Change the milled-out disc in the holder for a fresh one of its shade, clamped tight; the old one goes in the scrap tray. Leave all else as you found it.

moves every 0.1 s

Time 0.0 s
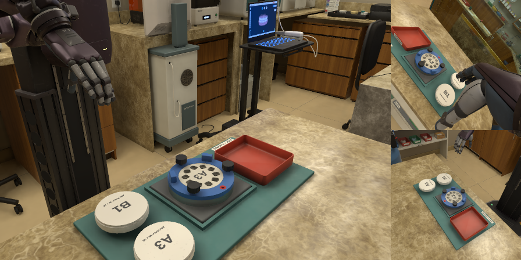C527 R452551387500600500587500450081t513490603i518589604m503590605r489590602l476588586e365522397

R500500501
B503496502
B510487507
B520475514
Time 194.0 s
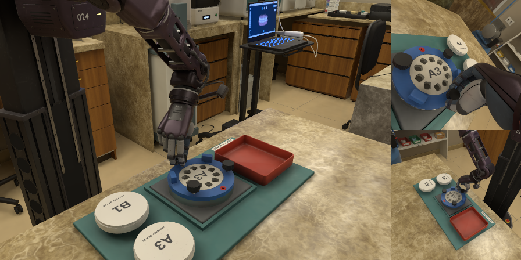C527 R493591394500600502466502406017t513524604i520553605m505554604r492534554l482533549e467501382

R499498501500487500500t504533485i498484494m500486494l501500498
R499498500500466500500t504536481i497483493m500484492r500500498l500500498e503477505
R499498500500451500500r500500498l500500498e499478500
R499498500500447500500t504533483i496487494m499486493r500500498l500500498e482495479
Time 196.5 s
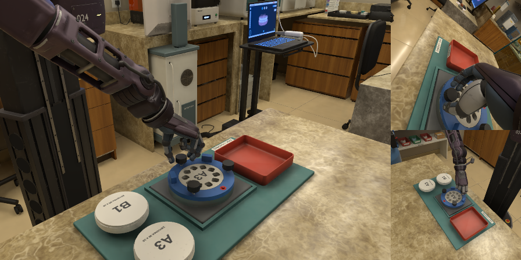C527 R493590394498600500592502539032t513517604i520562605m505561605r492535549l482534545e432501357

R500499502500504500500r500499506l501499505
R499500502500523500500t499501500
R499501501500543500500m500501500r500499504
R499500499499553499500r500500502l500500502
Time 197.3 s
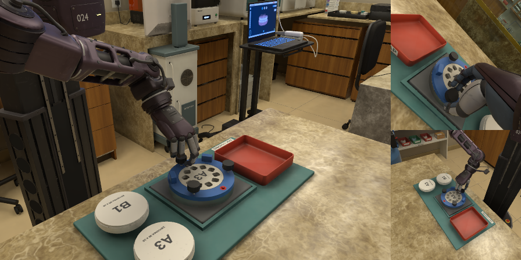C527 R493591395499600503573503432032t512517604i520562605m505562605r492534555l482533550e435519360

R501500502499539500500e564457527
R501499499499538501500e559453532
R500499498499545501500e550463536
R499498499499551501500e541476537
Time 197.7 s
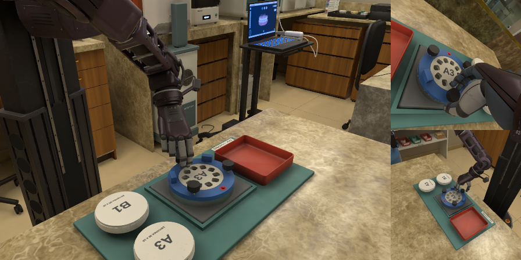C527 R493591394500600503521503402032t512517604i520562605m505562605r492534555l482533550e458504372

R499499500499553501500
R500500500499548501500
R500499501499531500500
hold
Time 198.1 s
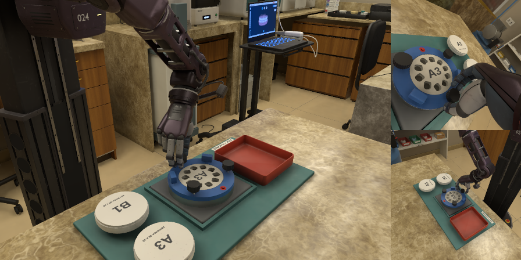C527 R493591394501600501466502406032t512517604i520562605m505562605r492534555l482533550e467501382

hold
Rt500501500i500499500m500499500
R500499500t500505500i500495500m500491500
R500499500500496500500m500496500
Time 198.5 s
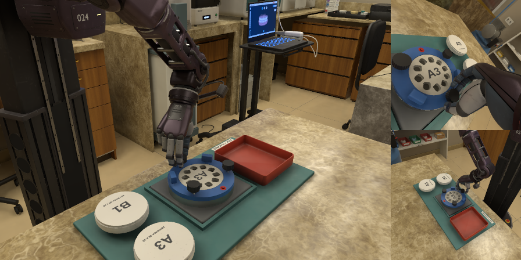C527 R493591394501600501466501406026t512520604i520559605m505558605r492534555l482533550e467501382

R500499500500479500500t500504500i500495500m500495500
R499499501500459500500t500501500i500495500m500496500e502477504
R498499501500449500500i500499500m501500500e495481495
R498499501500447501500t500514496i499495498m500495498r500500499l500500499e479499476
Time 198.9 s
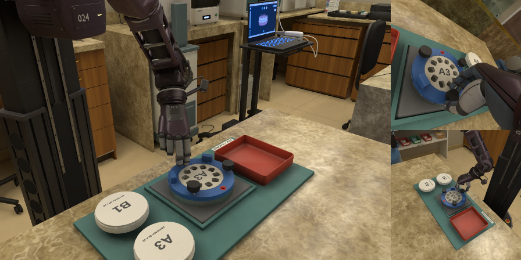C527 R493591394499600502524502403022t513521605i520555605m505555605r492534555l482533550e466495381

R499499501500446500500t503534485i498486494m499486493r500500498l500500498e462513459
R499499500500446500500t507547470i497477489m499477487l501500498e453518456
R499499500500447499500t507547468i497476489m499477487r500500498l501500498
R500498499500447499500t505546468i496475488m500476486r500500498l501501498
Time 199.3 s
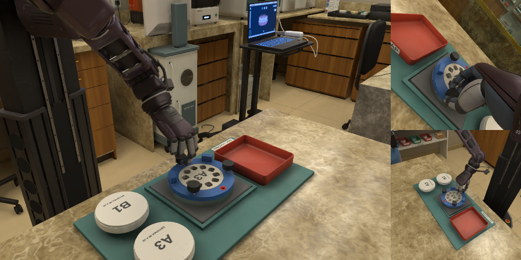C527 R493591394498600501585502447014t519526603i521553604m504552604r492534553l483533548e450500366

R500498500500447500500t501543471i496476489m501478488r500500498
R501498500500446500500t498539477i496478491m500481490r500500498l500500498
R500498500500446500500t496533482i497483493m501484492r500500498l500500498e460508480
R500498500500450500500t493526488i499486495m501488494r500500498e468512485
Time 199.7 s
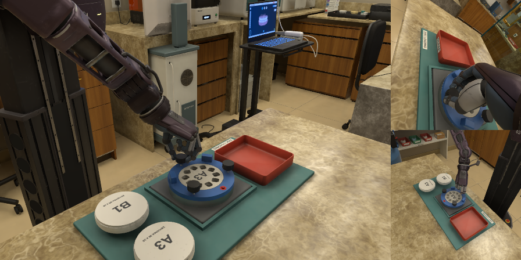C527 R493591394497600499598504521016t517526604i520554605m507554605r492534550l482534545e438498359

R500497499501468498500t491519493i499490497m499491496r500500498l500500498e478512490
R501498500501488498500t494513496i498493498m497492497r500500498
Rt498510497i498495499m499492497r500501498l500501499
Rt500510497l500501499
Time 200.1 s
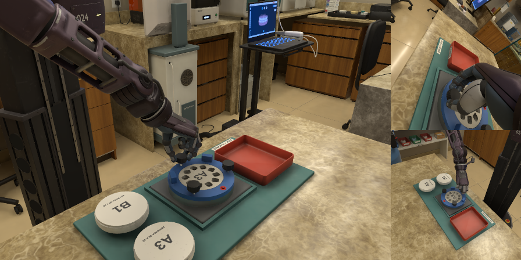C527 R492590395499600500591501540018t511524604i521553605m505556606r492534548l482534543e433501357

Rt501516495i498493498m500488495
Rt500508498i499496499m500494498
R502502498t499500500i500499500m499500500r500499500l500499501
Rt499498500i500502500m500503500e498506500
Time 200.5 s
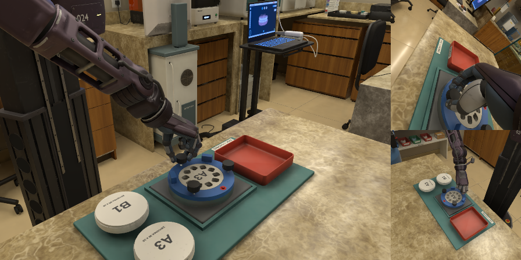C527 R493591395499600500591501540019t512523604i521553605m505556606r492534548l482534543e433501357

R501502499t499496500i500504500m500505500
Rt499494500i500507500m500507500r500500502l500500501
Rt501494500i499507500m500504500r500500503l500500501
Rt501497500i499505500r500499503l501499504
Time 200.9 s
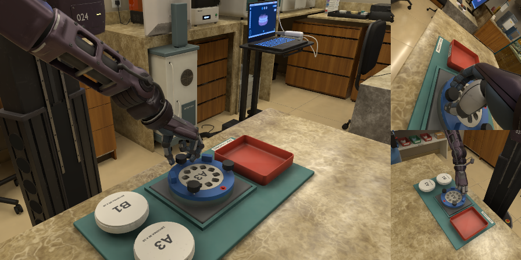C527 R493591394499600500592501540032t511517604i520561605m505562606r492534550l482534545e432502356

R500498501i499502500m500499500r500501504
R500493501500501500500t501500500r500500503
R500487501500503500500r500501503e492496497
R500485501499503500500l500500501e490498497
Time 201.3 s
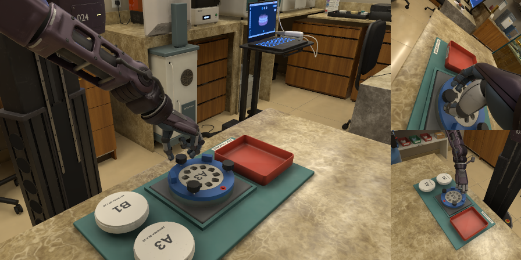C527 R493588394499600500593501537033t512517604i520562605m505561606r492534554l482533548e430501356

R500487501499502500500r500500502l500500501e491498497
R500492501500501500500l500500501
Rl500500501
hold
hold
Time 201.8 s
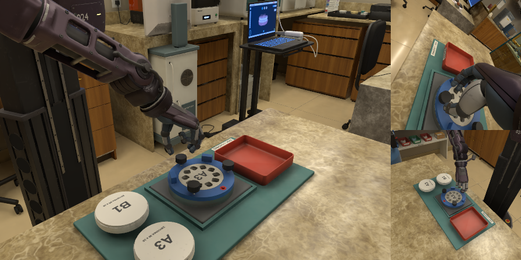C527 R493585394499600500593501536033t512517604i520562605m505561606r492534555l482532550e428500355

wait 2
Rt500497501i500504501m500497498
Rt500489502i498513502m499485489
Rt500480501i495521500m499477474
Rt501477498i495521497m500480466
Ri495514497m501490472
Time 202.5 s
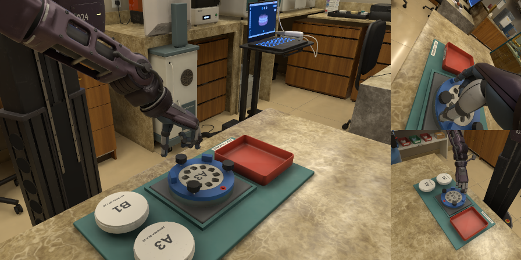C527 R493585394499600500593501536050t512498606i516582606m504539581r492534555l482532550e428500355

Rt500491498m501497485
Rm501499494
Rm500500496
R499499501500501500500t500509501i500495501
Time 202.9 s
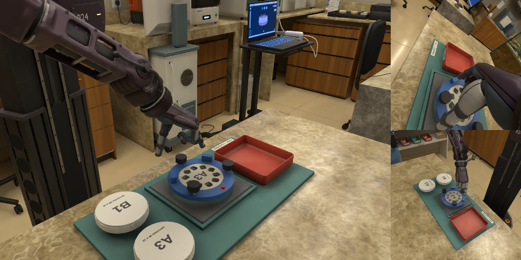C527 R493585394499600500593501536060t513490603i513589604m505536565r492534555l482532550e428500355

R498500496t500516501i500489501
R497500490500502500500t500515501i500488501m500500499
R495501483500504500500t500512500i500487500e486502496
R494501478500505500500t500513500i500487500e480506496
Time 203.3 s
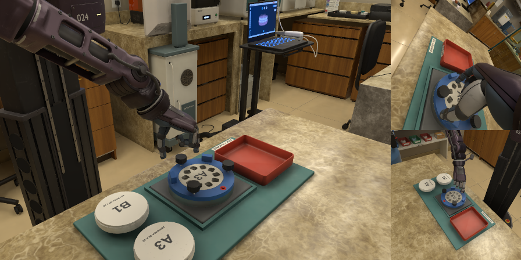C527 R492585390499600500594501533037t513506605i513575605m505536563r492534555l482532550e425500354

R494501478500505500500t500513500i500487500e481506496
R494501481499504500500t500511500i500488500e484505497
R495501485499503500500t500504499i500495499e489502498
R497500489500502500500t502522494i503478494m500500498r499500498l500501499e492503499
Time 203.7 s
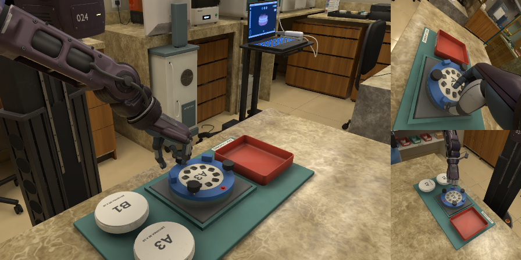C527 R489586381498600500596502527017t513519605i513561605m505536562r492534555l482532550e419502353

R499500495500501500500t500502500i500497500m500501500r499500500l500500501
R499500499t502520493i502480493m500500499r500500499l500500499
Rt499493502i498507502m500500501r500500501l500500501
Rt499492502
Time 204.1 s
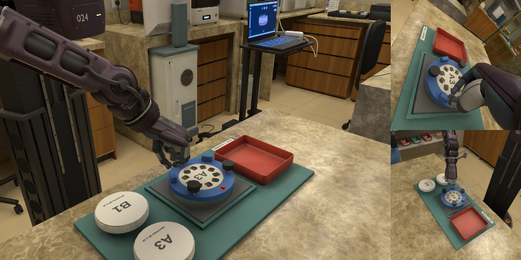C527 R489586379498600500596502526000t514533601i514546601m505537562r492534555l482533549e417503353

hold
R500504502
R500511502i500502501e501512501
R501516502e501515501
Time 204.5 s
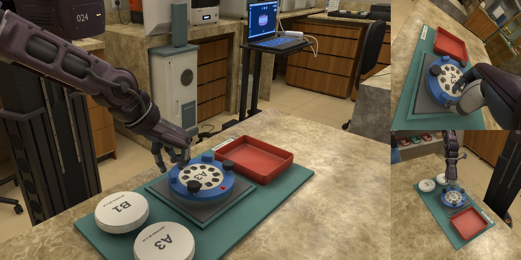C527 R489588380498600500596502526013t512521604i513557605m505537562r491534555l482533550e418505353

R500517502
R500512502
hold
R500501501
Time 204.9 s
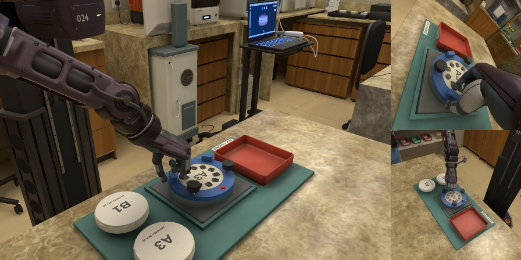C527 R489593380498600500596502526013t512521605i513557605m505537562r491534555l482533550e418509353

hold
hold
Rt500506500i499496500
Ri500496500
Ri500495500
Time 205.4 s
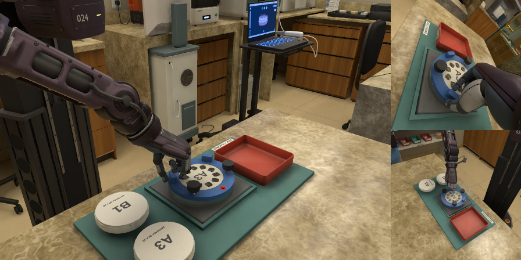C527 R489593380499600500596501526009t512525605i513556606m505536562r491534555l482533550e418509353

Rt500505500i500494500
Rt500505500i500494500
Rt500499500i501494500
Rt500499500i501493500
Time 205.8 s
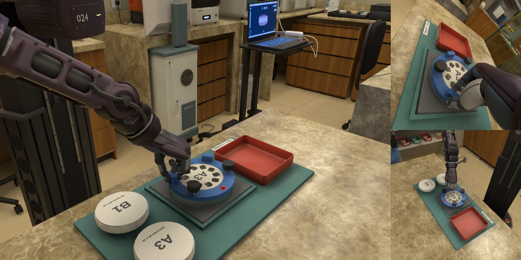C527 R489593380499600500596501526004t513528605i513551606m505536562r491534555l482533550e418509353

Ri501493499
Rt501509498i502490497
Rt503525490i505476488m500500498r500500498l501500498
Rt505539479i508466477m500500497
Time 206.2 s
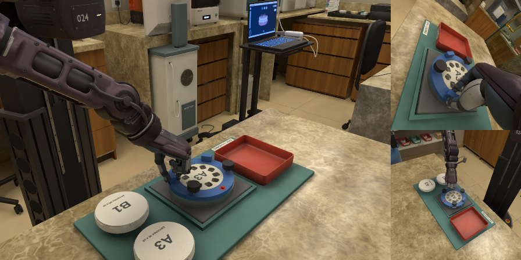C527 R490593380499600500596501526002t513527605i514547606m505537562r491534555l482533550e418509353

Rt506541474i509462471r500500497
Rt507542474i510461470m500500497l500500498
Rr500500498
Rt507540475i510460470m500500497r500500498l500500498
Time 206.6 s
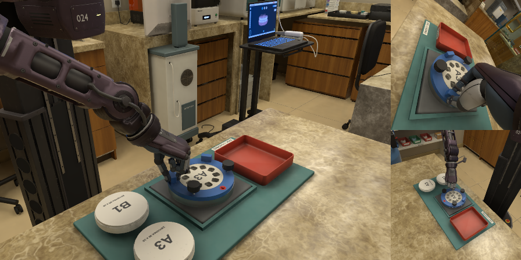C527 R489593380499600500596501526001t512530604i513549606m505537558r492534552l482533547e418509353

Rr500500498l501501498
hold
Ri510459469m500500498r500500498l500501498
hold
R500501501500500500500
R499501501501500495500m500500498r500501498l500501499
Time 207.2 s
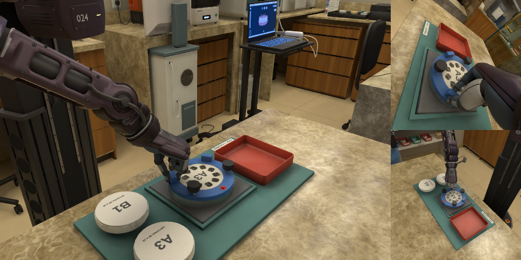C527 R489593380501600500596499526001t512530604i513549606m505537555r492534549l482534544e418509353

R499500501502500491500
R498500501503500489500
R499499501503500489500t506538476m500501499r500501499l500500499
R499497501502500492500
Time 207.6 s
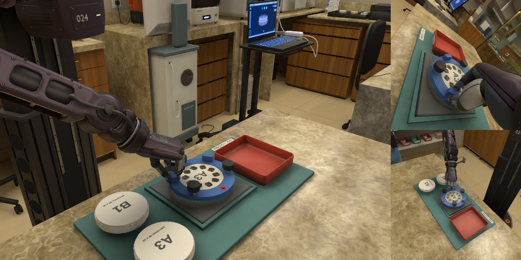C527 R489593380516599505595483526000t513532604i513549606m505537553r492535547l482535543e410515353

R500495501501500495500
R501495501501500497500
R501495501t505536477i510458468r500501500
R501495501
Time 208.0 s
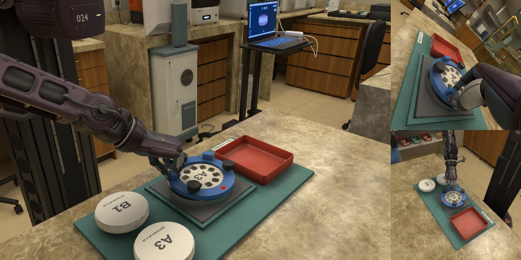C527 R489592380519598506595480526000t513532603i513550606m505538553r492536547l482535543e407516353

R501495501
hold
hold
Rt505535478
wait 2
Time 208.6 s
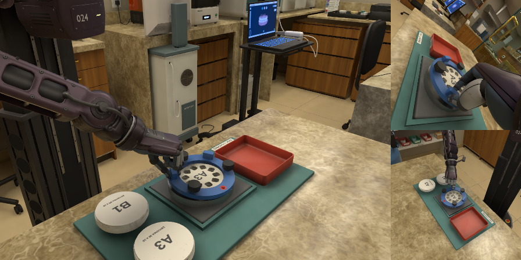C527 R489591380519598506595480525000t513532603i513550606m505538553r492536547l482535543e407515353

R501499501501500496500
R501500501501500493500
R500500501502500491500
R500499500502500491500
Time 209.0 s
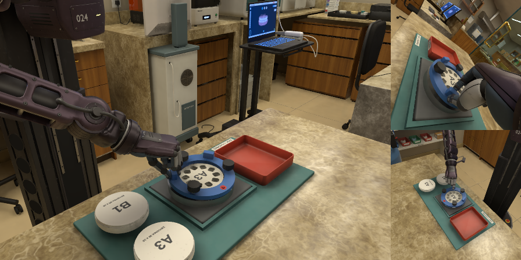C527 R489591380527596508593472525000t513532603i513550606m505538553r492536547l482535543e403519354

R501499500502500492500
R501499500502500493500
R501498500501500495500
hold
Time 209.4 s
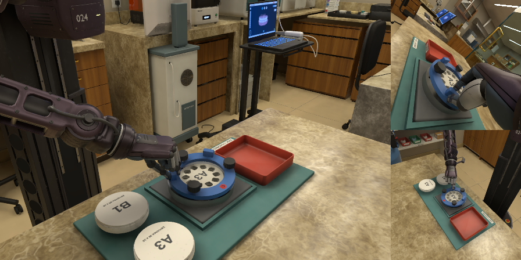C527 R489591380533594510591465524000t513532604i513550606m505538553r492536547l482535543e399523356

hold
hold
R502498501497500498500t503530484i508462476
R501497502495500498500t502526488i507466481
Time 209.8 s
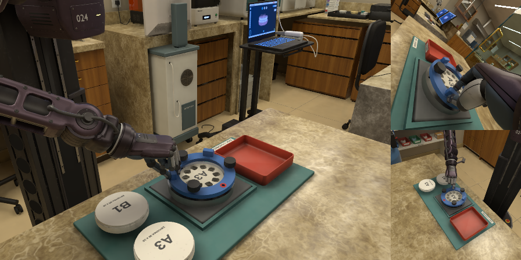C527 R489591380534594507590465525000t513531604i513550606m505538553r492536547l482535543e398524356

R501496502494499499500t502523490i506469484
R501495502494499499500t501521491i505472486
R500494502496500499500t502520492i505474488
R500494502t501520492i504476488
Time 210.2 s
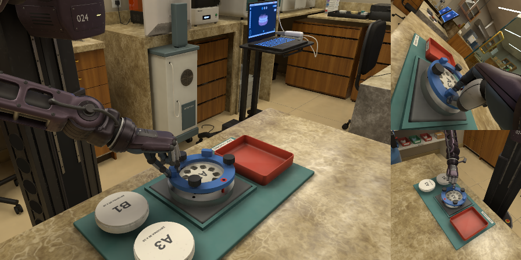C527 R489589380534594501590467527001t512530604i513549606m505538553r492536547l482535543e397524356

R500493501t502518493i504477489
R500493501
Ri503478490
R500497501t506518494
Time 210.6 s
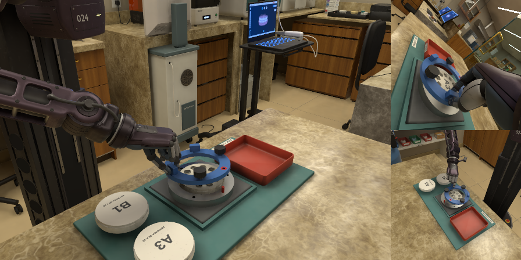C527 R489588380535594501590467527001t508529604i514548606m505538553r492536547l482535543e397523356

Rt508518494i503480491
hold
hold
hold
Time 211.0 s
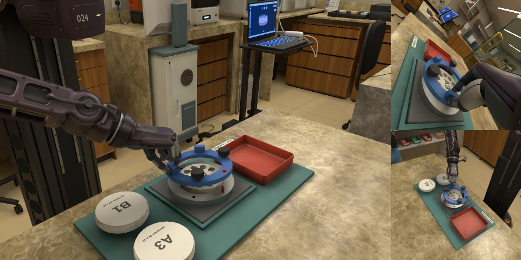C527 R489587380535594501590466527002t510529605i513548606m505538553r492536547l482535543e397522356

R502497499501500500500
R503495496502500501500t507518494
R505493493504500502500
R507493490504502502500
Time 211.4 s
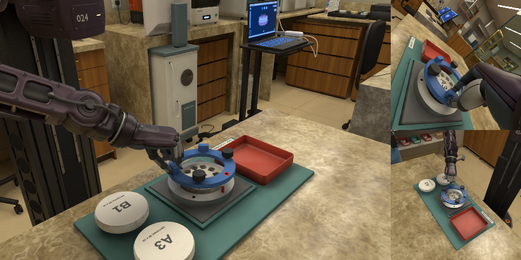C527 R490586378533594505591467526002t511528605i513548606m505538553r492536547l482535543e399519355

R510494490503505501500
R512497492501509501500
R514498493500511500500
R515499493500513500500
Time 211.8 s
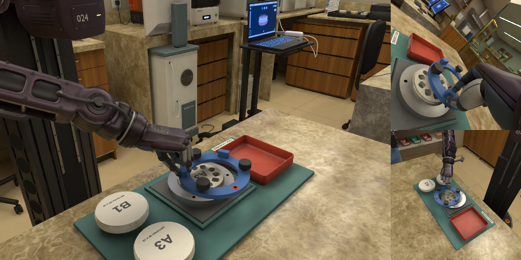C527 R496585374531595502594469513002t514528605i513548606m505538553r492536547l482535543e402521355

R517499492500514499500
R517499491500514499500
R517499491500514499500
R518499492499514499500
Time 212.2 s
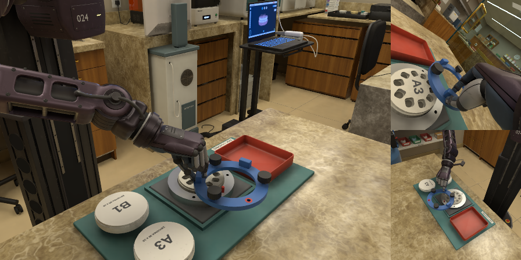C527 R503585369531595496595468494002t514528605i513548606m505538553r492536547l482535543e405527357

R517499492499514499500t502519493i504481492
R517499492500514500500e516510505
R517499492500514500500
R518498492499514499500
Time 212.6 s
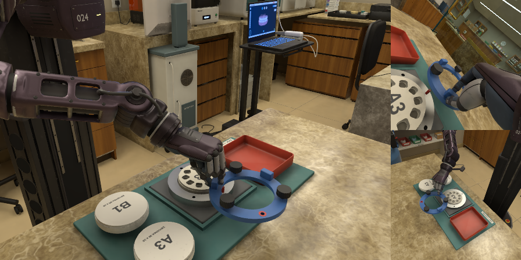C527 R510586365529595490592469474002t513529605i513548606m505538553r492536547l482535543e412532359

R517499492499513499500
R517499492500513499500
R518499492500514499500
R517499492499514500500
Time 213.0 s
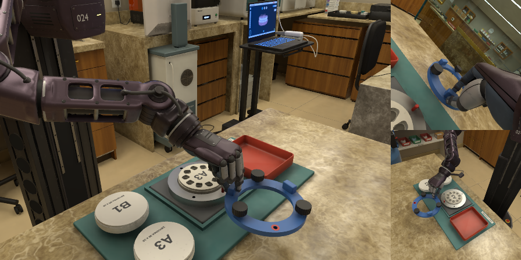C527 R518586361527595484585469457002t513529605i513548606m505538553r492536547l482535543e420537363

R517499492499514500500
R517498492499514499500
R517498492500514499500
R518499492500514500500
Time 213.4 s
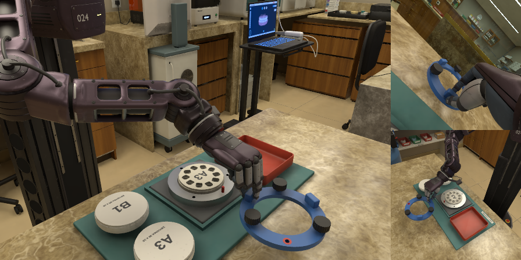C527 R525586357523595479574469441002t513529605i513548606m505538553r492536547l482535543e430541368

R518499492499514500500e527501513
R517498493499513499500
R515498493499512499500
R514499494499511500500
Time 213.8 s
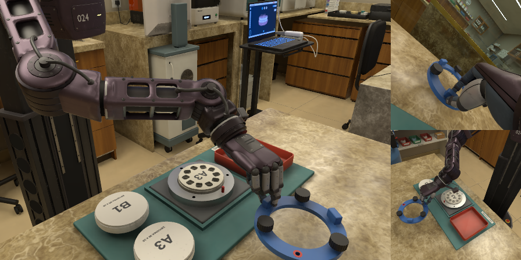C527 R532586353519595475562469428002t513529605i513548606m505538553r492536547l482535543e441541374

R511503495499510500500
R508507497499508499500
R505511499
R502513500
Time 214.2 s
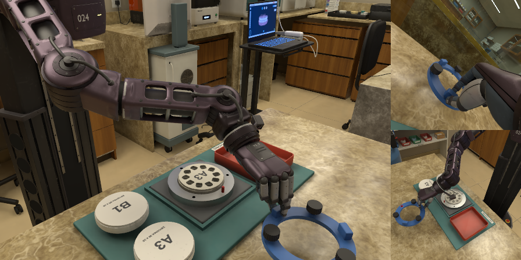C527 R536591351516595473555468423002t513528605i513548606m505538553r492536547l482535543e448542379

R500513501500500500500
R500509502
R499504502
hold
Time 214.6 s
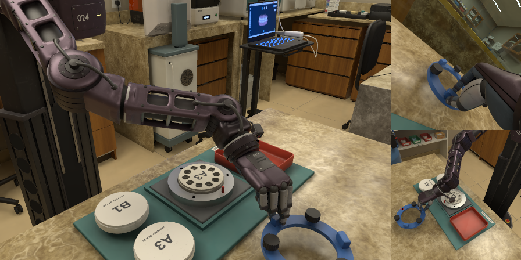C527 R536594351516595473555469423002t513528605i513548606m505538553r492536547l482535543e449544382

R499499501t502518493
hold
hold
hold
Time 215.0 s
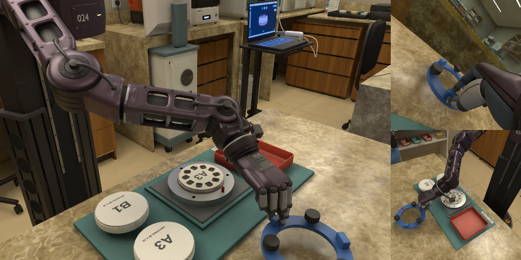C527 R536595351516595473555469423002t513529605i513548606m505538553r492536547l482535543e449544382

hold
hold
hold
R500499502499499499500
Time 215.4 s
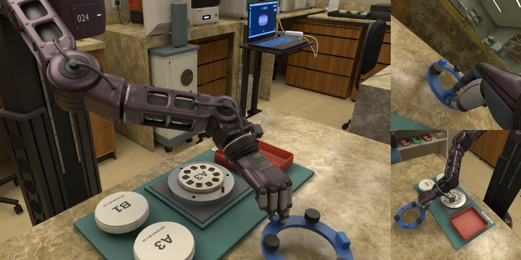C527 R536595351516595473555469423002t513529605i513548606m505538553r492536547l482535543e449544382

R499500502498497499500
R499502503499495499500
R499503503499493498500
R499504502499493498500
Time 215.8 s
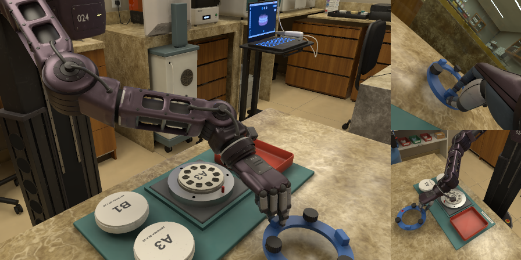C527 R536596352520594474561467428002t513529605i513548606m505538553r492536547l482535543e447544381

R499503502499494498500
R499504503500495498500
R499506503500495498500
R499508501
